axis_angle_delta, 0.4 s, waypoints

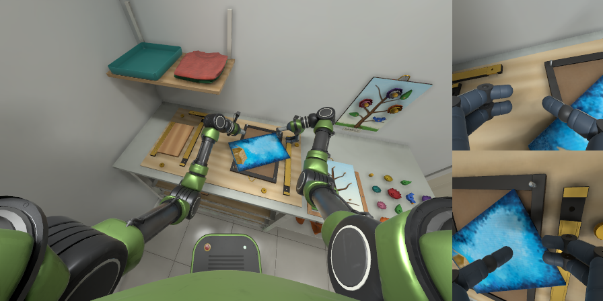R 655 -322 864, 6 33 -94, -16 -93 -34, 36, tips 0 -27 130, 12 26 131, -12 26 130. L 713 -50 907, 73 -17 -66, -42 -87 -25, 36, tips 0 27 129, 12 -26 130, -12 -26 130. Base. Head 0 55. Camera 107 -2 1538, 57 0 -82, 0 -100 0

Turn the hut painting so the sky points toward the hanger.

right position: 0.0 0.0 0.0; gripper: 3.6; thumb: 0.0 0.0 0.0; index: 0.0 0.0 0.0; middle: 0.0 0.0 0.0
left position: -9.4 1.0 -3.9; rotation: -0.43 0.73 0.53 48.2; gripper: 3.6; thumb: 0.0 0.0 0.0; index: 0.0 0.0 0.0; middle: 0.0 0.0 0.0
base: 0.0 0.0 0.0
head: 0.0 -0.1
